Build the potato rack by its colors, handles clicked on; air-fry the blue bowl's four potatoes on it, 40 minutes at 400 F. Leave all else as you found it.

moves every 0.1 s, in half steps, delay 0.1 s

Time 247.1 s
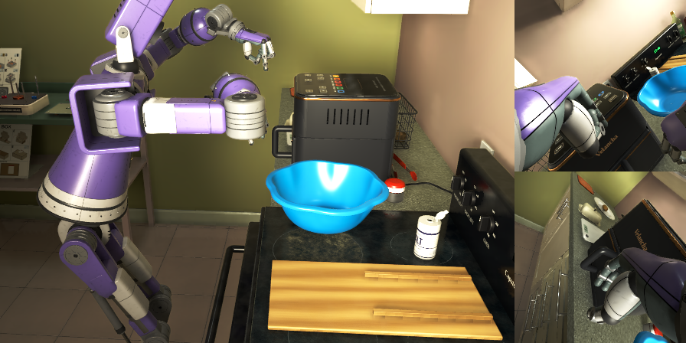C525 R500635610519598498554491584037t515521624i524572625m507573625r490540566e495587516 L507585637534593485415537537000t521456580i517452625m506456574r490460566e418577699

hold
hold
hold
hold
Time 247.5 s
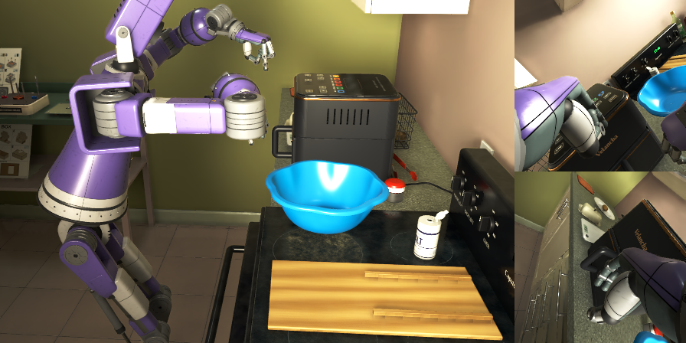C525 R500635610519598498554491584037t515521624i524572625m507573625r490540566e495587516 L507585637534593485415537537000t521456580i517452625m506456574r490460566e418577699

hold
hold
hold
hold
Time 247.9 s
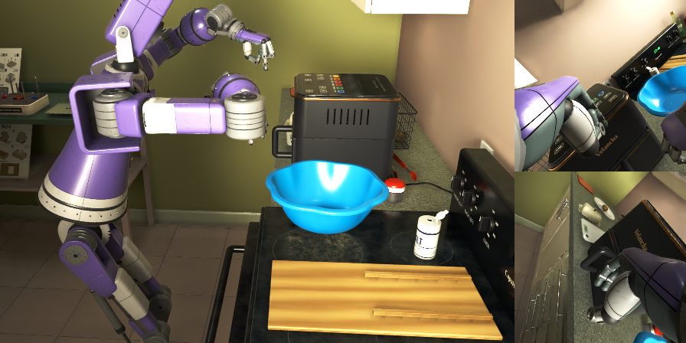C525 R500635610519598498554491584037t515521624i524572625m507573625r490540566e495587516 L507585637534593485415537537000t521456580i517452625m506456574r490460566e418577699

hold
hold
hold
hold
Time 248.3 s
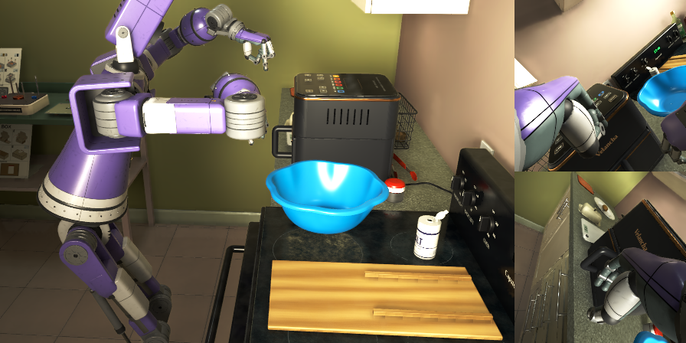C525 R500635610519598498554491584037t515521624i524572625m507573625r490540566e495587516 L507585637534593485415537537000t521456580i517452625m506456574r490460566e418577699

hold
hold
hold
hold
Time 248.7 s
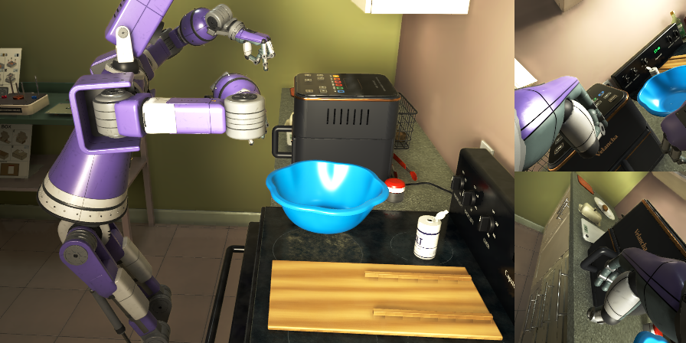C525 R500635610519598498554491584037t515521624i524572625m507573625r490540566e495587516 L507585637534593485415537537000t521456580i517452625m506456574r490460566e418577699

hold
hold
hold
hold
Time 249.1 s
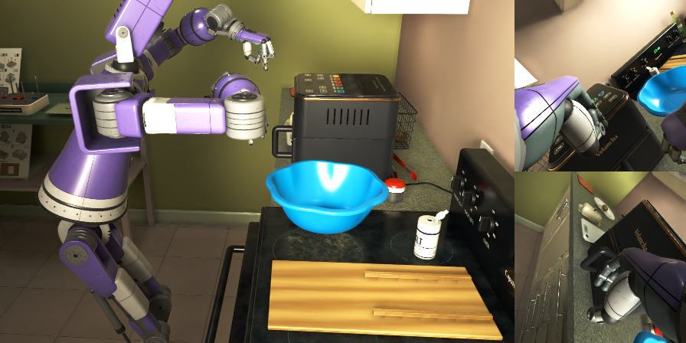C525 R500635610519598498554491584037t515521624i524572625m507573625r490540566e495587516 L507585637534593485415537537000t521456580i517452625m506456574r490460566e418577699

hold
hold
hold
hold
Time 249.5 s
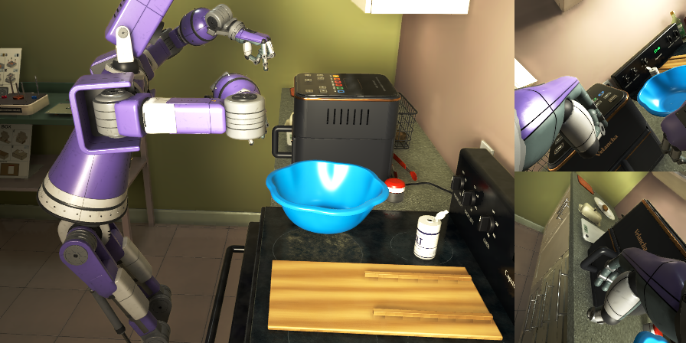C525 R500635610519598498554491584037t515521624i524572625m507573625r490540566e495587516 L507585637534593485415537537000t521456580i517452625m506456574r490460566e418577699

hold
hold
hold
hold
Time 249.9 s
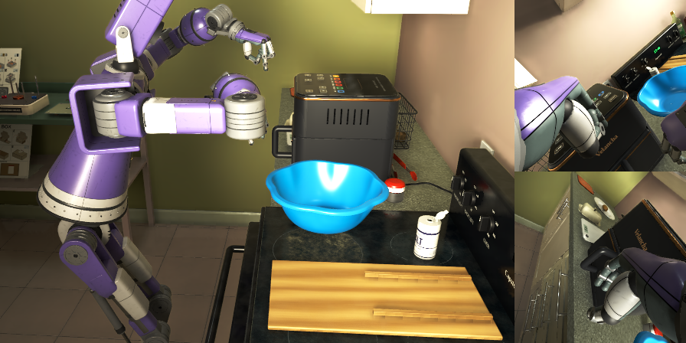C525 R500635610519598498554491584037t515521624i524572625m507573625r490540566e495587516 L507585637534593485415537537000t521456580i517452625m506456574r490460566e418577699

hold
hold
hold
hold
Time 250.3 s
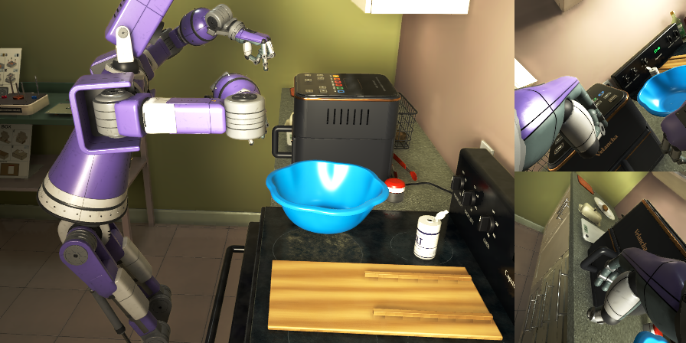C525 R500635610519598498554491584037t515521624i524572625m507573625r490540566e495587516 L507585637534593485415537537000t521456580i517452625m506456574r490460566e418577699

hold
hold
hold
hold
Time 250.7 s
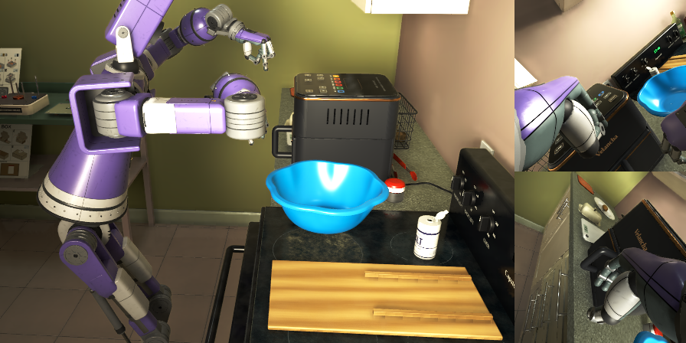C525 R500635610519598498554491584037t515521624i524572625m507573625r490540566e495587516 L507585637534593485415537537000t521456580i517452625m506456574r490460566e418577699

hold
hold
hold
hold
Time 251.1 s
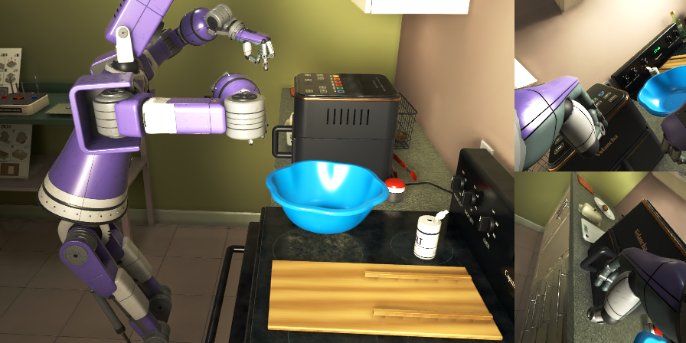C525 R500635610519598498554491584037t515521624i524572625m507573625r490540566e495587516 L507585637534593485415537537000t521456580i517452625m506456574r490460566e418577699

hold
hold
hold
hold
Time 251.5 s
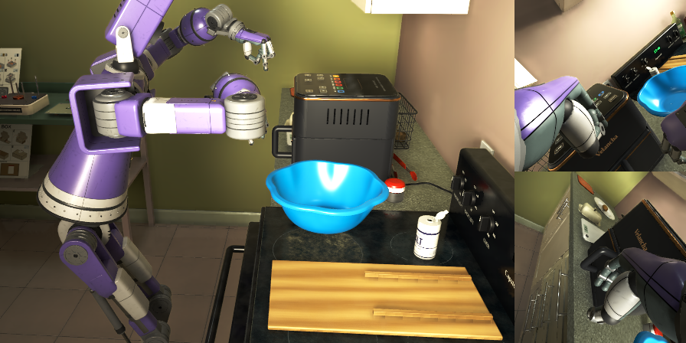C525 R500635610519598498554491584037t515521624i524572625m507573625r490540566e495587516 L507585637534593485415537537000t521456580i517452625m506456574r490460566e418577699

hold
hold
hold
hold
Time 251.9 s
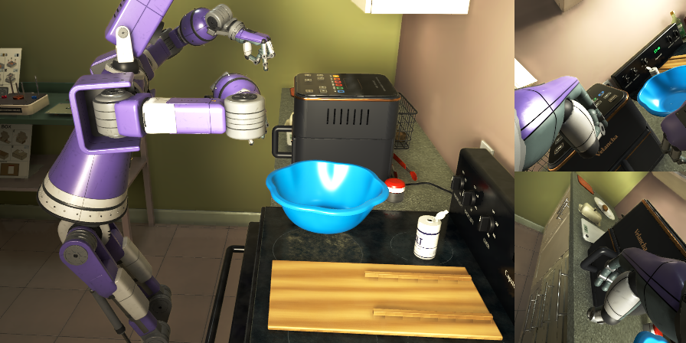C525 R500635610519598498554491584037t515521624i524572625m507573625r490540566e495587516 L507585637534593485415537537000t521456580i517452625m506456574r490460566e418577699

hold
hold
hold
hold
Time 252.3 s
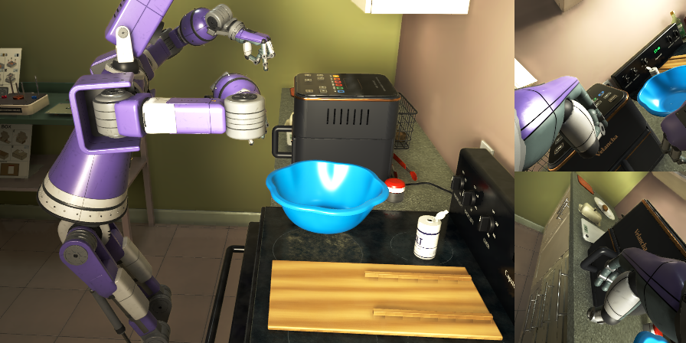C525 R500635610519598498554491584037t515521624i524572625m507573625r490540566e495587516 L507585637534593485415537537000t521456580i517452625m506456574r490460566e418577699

hold
hold
hold
hold
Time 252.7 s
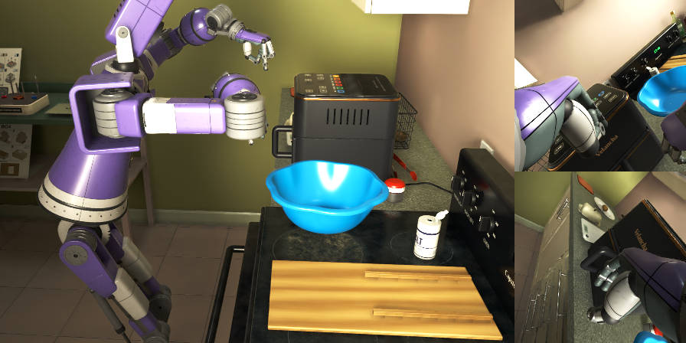C525 R500635610519598498554491584037t515521624i524572625m507573625r490540566e495587516 L507585637534593485415537537000t521456580i517452625m506456574r490460566e418577699

hold
hold
hold
hold
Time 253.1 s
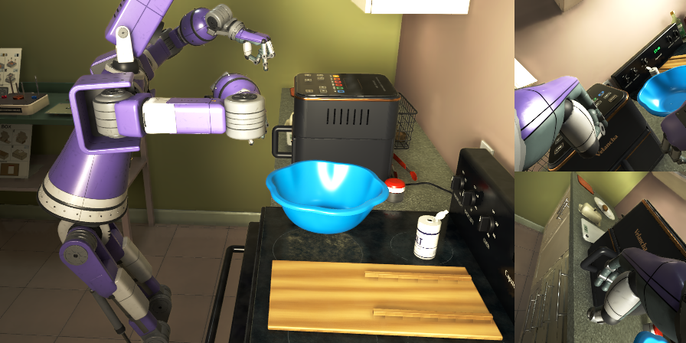C525 R500635610519598498554491584037t515521624i524572625m507573625r490540566e495587516 L507585637534593485415537537000t521456580i517452625m506456574r490460566e418577699

hold
hold
hold
hold
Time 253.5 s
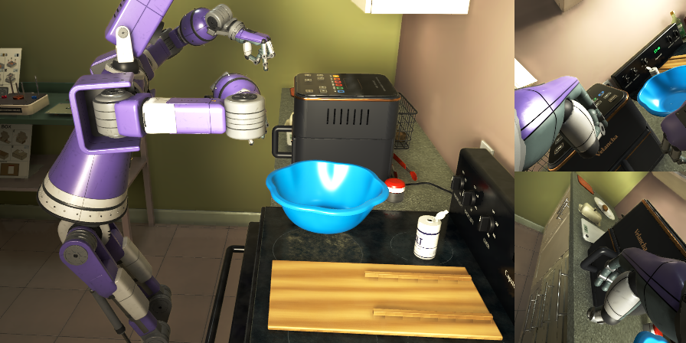C525 R500635610519598498554491584037t515521624i524572625m507573625r490540566e495587516 L507585637534593485415537537000t521456580i517452625m506456574r490460566e418577699

hold
hold
hold
hold
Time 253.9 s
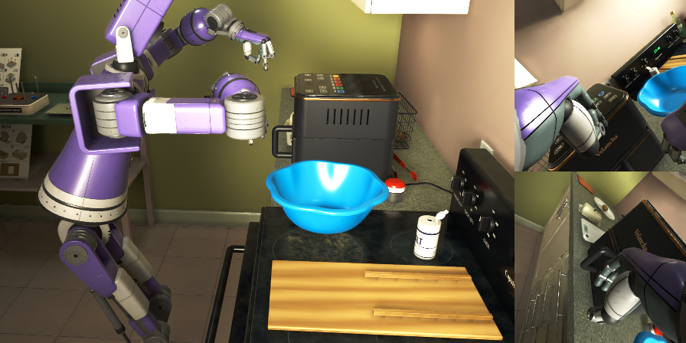C525 R500635610519598498554491584037t515521624i524572625m507573625r490540566e495587516 L507585637534593485415537537000t521456580i517452625m506456574r490460566e418577699

hold
hold
hold
hold
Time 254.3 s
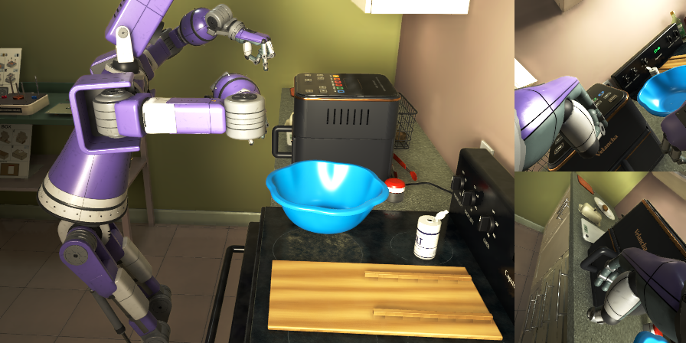C525 R500635610519598498554491584037t515521624i524572625m507573625r490540566e495587516 L507585637534593485415537537000t521456580i517452625m506456574r490460566e418577699

hold
hold
hold
hold
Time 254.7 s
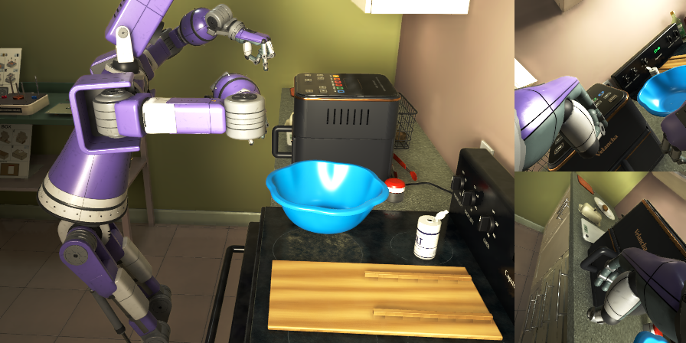C525 R500635610519598498554491584037t515521624i524572625m507573625r490540566e495587516 L507585637534593485415537537000t521456580i517452625m506456574r490460566e418577699

hold
hold
hold
hold
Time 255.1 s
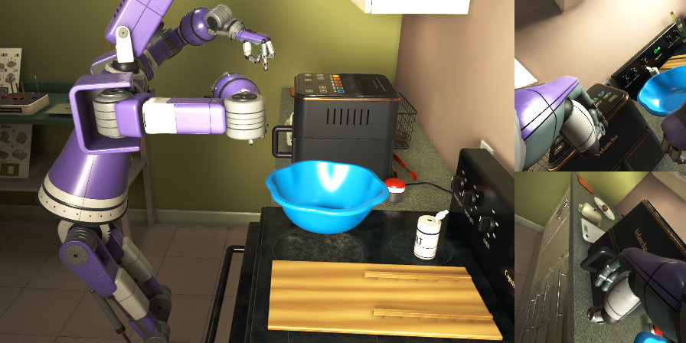C525 R500635610519598498554491584037t515521624i524572625m507573625r490540566e495587516 L507585637534593485415537537000t521456580i517452625m506456574r490460566e418577699

hold
hold
hold
hold
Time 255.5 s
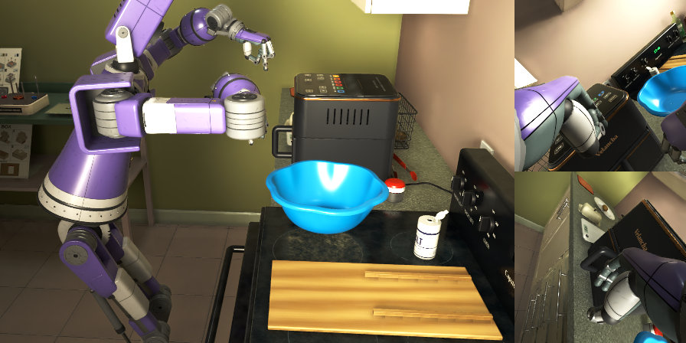C525 R500635610519598498554491584037t515521624i524572625m507573625r490540566e495587516 L507585637534593485415537537000t521456580i517452625m506456574r490460566e418577699

hold
hold
hold
hold
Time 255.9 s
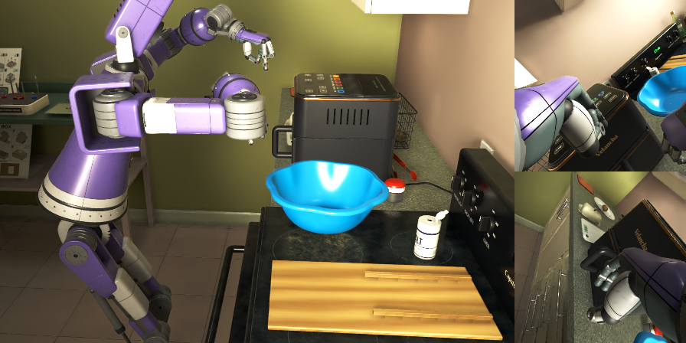C525 R500635610519598498554491584037t515521624i524572625m507573625r490540566e495587516 L507585637534593485415537537000t521456580i517452625m506456574r490460566e418577699

hold
hold
hold
hold
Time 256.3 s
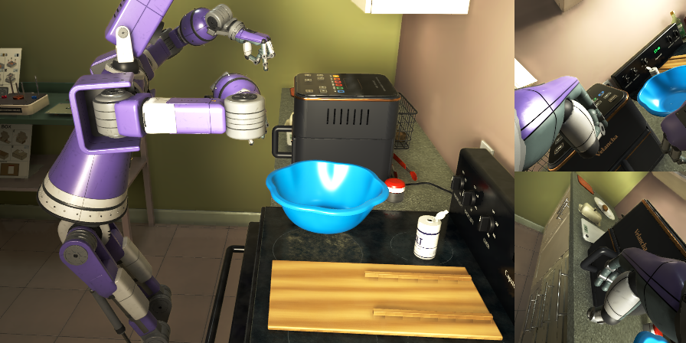C525 R500635610519598498554491584037t515521624i524572625m507573625r490540566e495587516 L507585637534593485415537537000t521456580i517452625m506456574r490460566e418577699

hold
hold
hold
hold
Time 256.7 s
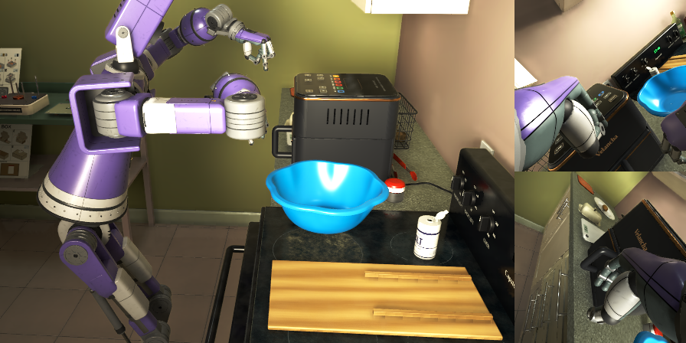C525 R500635610519598498554491584037t515521624i524572625m507573625r490540566e495587516 L507585637534593485415537537000t521456580i517452625m506456574r490460566e418577699

hold
hold
hold
hold
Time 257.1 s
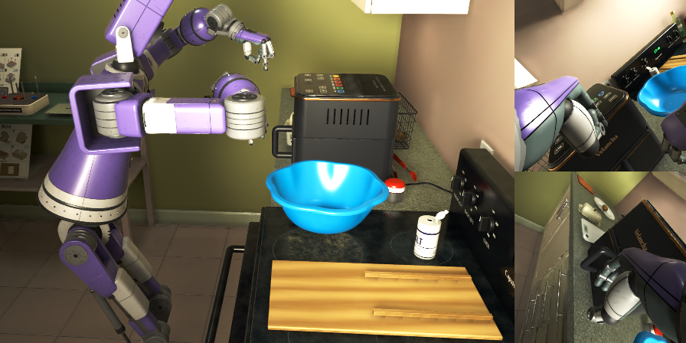C525 R500635610519598498554491584037t515521624i524572625m507573625r490540566e495587516 L507585637534593485415537537000t521456580i517452625m506456574r490460566e418577699

hold
hold
hold
hold
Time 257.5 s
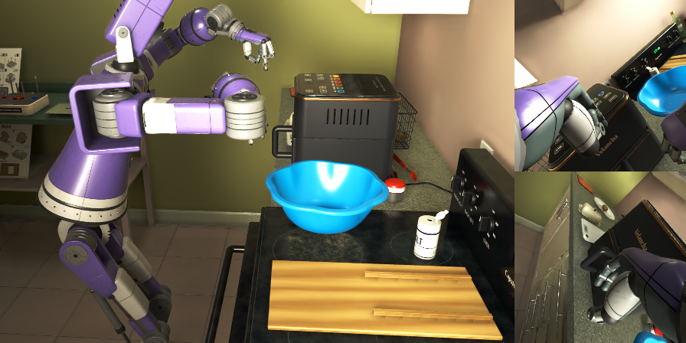C525 R500635610519598498554491584037t515521624i524572625m507573625r490540566e495587516 L507585637534593485415537537000t521456580i517452625m506456574r490460566e418577699

hold
hold
hold
hold
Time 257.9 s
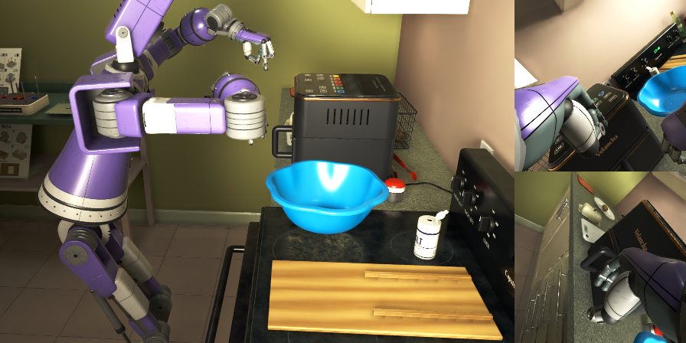C525 R500635610519598498554491584037t515521624i524572625m507573625r490540566e495587516 L507585637534593485415537537000t521456580i517452625m506456574r490460566e418577699

hold
hold
hold
hold
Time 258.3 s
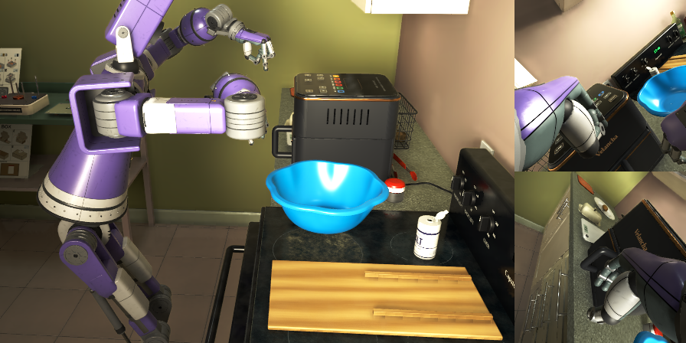C525 R500635610519598498554491584037t515521624i524572625m507573625r490540566e495587516 L507585637534593485415537537000t521456580i517452625m506456574r490460566e418577699

hold
hold
hold
hold
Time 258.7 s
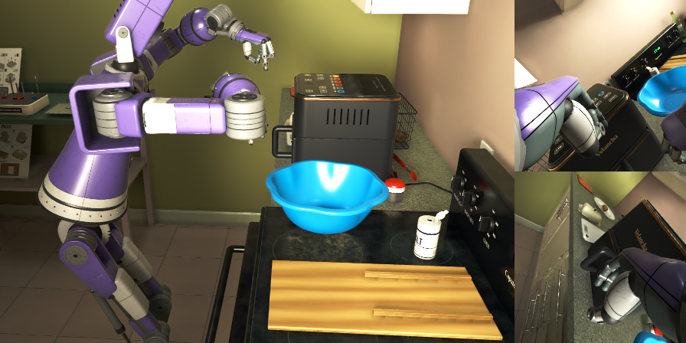C525 R500635610519598498554491584037t515521624i524572625m507573625r490540566e495587516 L507585637534593485415537537000t521456580i517452625m506456574r490460566e418577699

hold
hold
hold
hold
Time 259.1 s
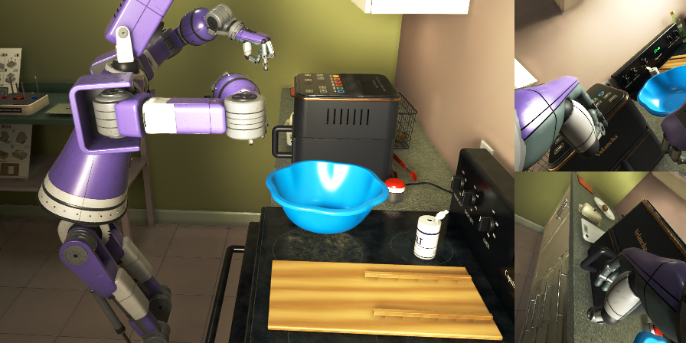C525 R500635610519598498554491584037t515521624i524572625m507573625r490540566e495587516 L507585637534593485415537537000t521456580i517452625m506456574r490460566e418577699

hold
hold
hold
hold
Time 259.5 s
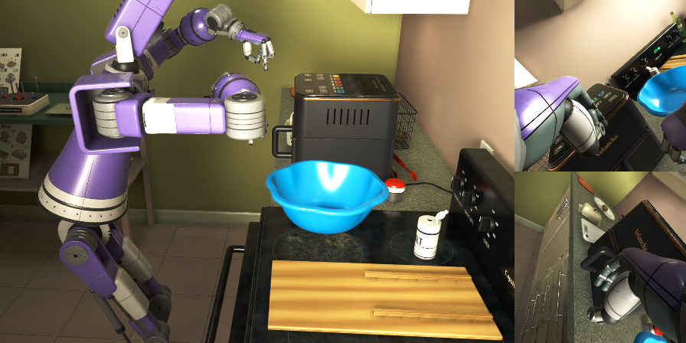C525 R500635610519598498554491584037t515521624i524572625m507573625r490540566e495587516 L507585637534593485415537537000t521456580i517452625m506456574r490460566e418577699

hold
hold
hold
hold
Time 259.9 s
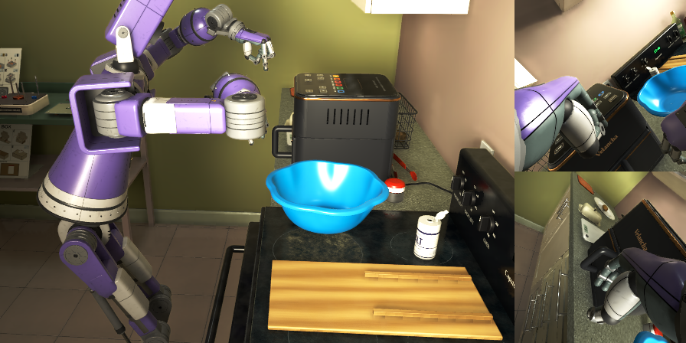C525 R500635610519598498554491584037t515521624i524572625m507573625r490540566e495587516 L507585637534593485415537537000t521456580i517452625m506456574r490460566e418577699

hold
hold
hold
hold
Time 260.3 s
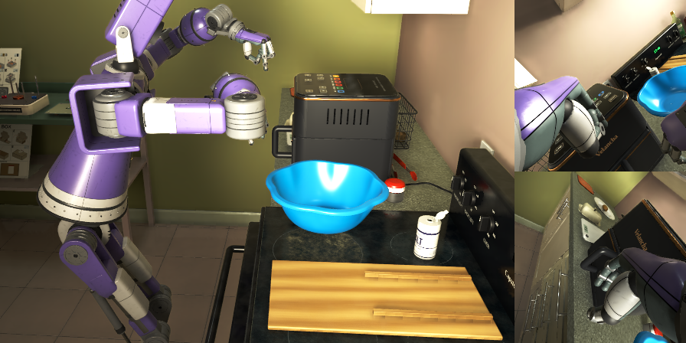C525 R500635610519598498554491584037t515521624i524572625m507573625r490540566e495587516 L507585637534593485415537537000t521456580i517452625m506456574r490460566e418577699

hold
hold
hold
hold
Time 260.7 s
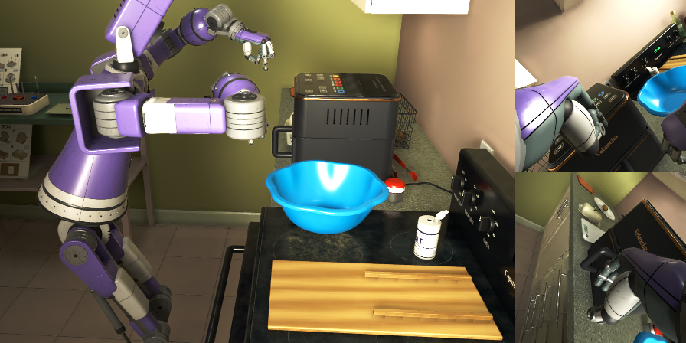C525 R500635610519598498554491584037t515521624i524572625m507573625r490540566e495587516 L507585637534593485415537537000t521456580i517452625m506456574r490460566e418577699

hold
hold
hold
hold
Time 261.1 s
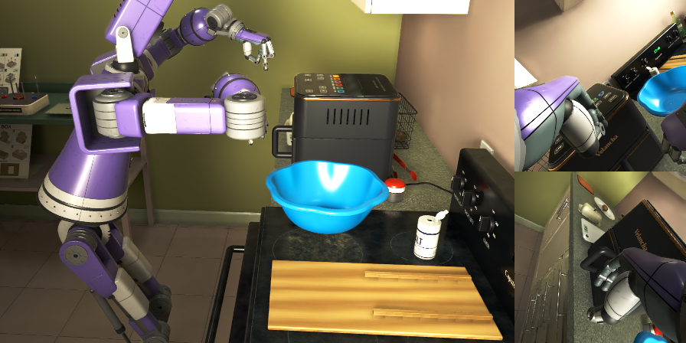C525 R500635610519598498554491584037t515521624i524572625m507573625r490540566e495587516 L507585637534593485415537537000t521456580i517452625m506456574r490460566e418577699

hold
hold
hold
hold
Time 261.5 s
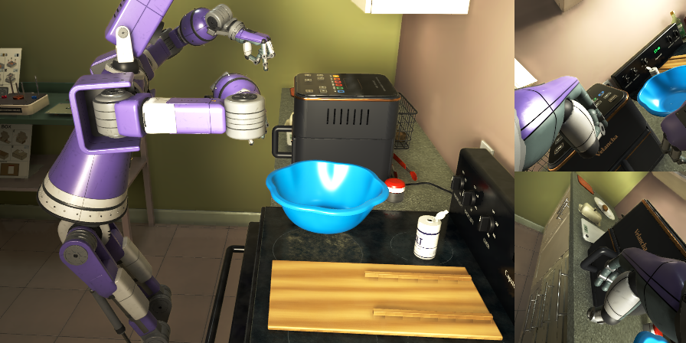C525 R500635610519598498554491584037t515521624i524572625m507573625r490540566e495587516 L507585637534593485415537537000t521456580i517452625m506456574r490460566e418577699

hold
hold
hold
hold
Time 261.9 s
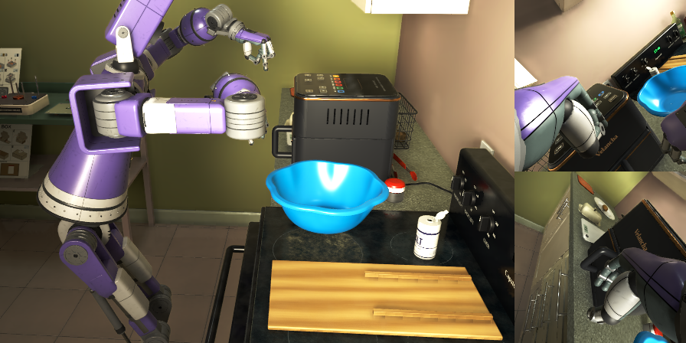C525 R500635610519598498554491584037t515521624i524572625m507573625r490540566e495587516 L507585637534593485415537537000t521456580i517452625m506456574r490460566e418577699

hold
hold
hold
hold
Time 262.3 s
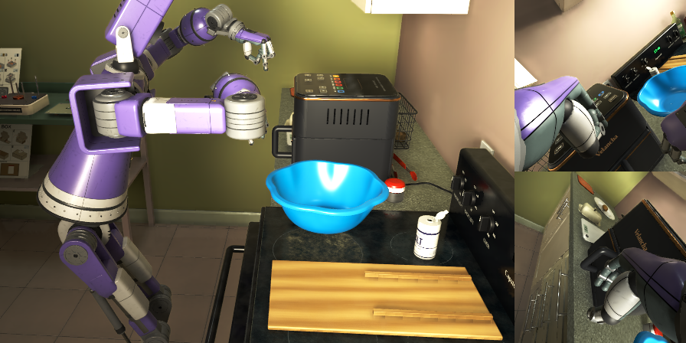C525 R500635610519598498554491584037t515521624i524572625m507573625r490540566e495587516 L507585637534593485415537537000t521456580i517452625m506456574r490460566e418577699

hold
hold
hold
hold
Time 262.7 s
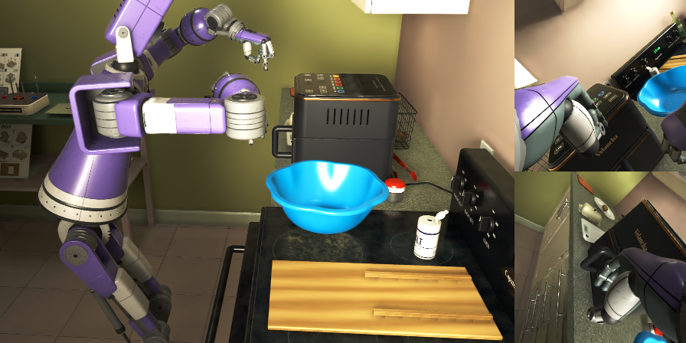C525 R500635610519598498554491584037t515521624i524572625m507573625r490540566e495587516 L507585637534593485415537537000t521456580i517452625m506456574r490460566e418577699

hold
hold
hold
hold
